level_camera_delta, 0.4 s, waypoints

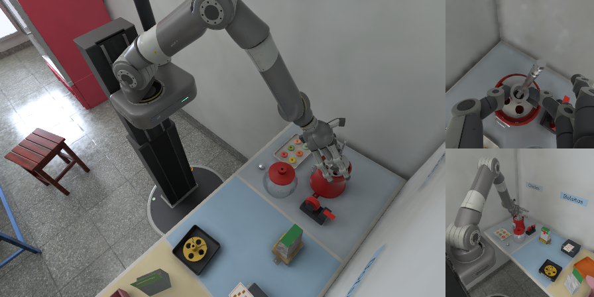R 349 815 557, 63 74 -25, -27 -9 -96, 28, tips 0 -27 175, 30 99 175, 0 24 177, -30 95 176. Base. Camera 1012, -8 79 61, 100 10 0

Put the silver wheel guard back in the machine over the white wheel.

R500527500500500500485t500514495i500500500m500480493r500500500 B500500500
